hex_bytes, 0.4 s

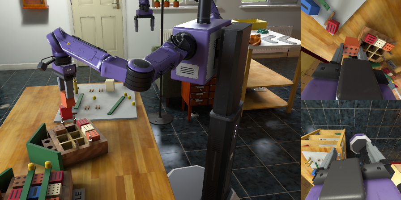R -36 318 1753, 0 100 0, 94 0 35, 94. L -331 427 986, -1 100 0, 69 1 -72, 44. Base. Camera 596, 0 42 91, 100 0 0

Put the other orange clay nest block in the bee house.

8008008008008008000006E9ADA8707FD7E99B193A800800800
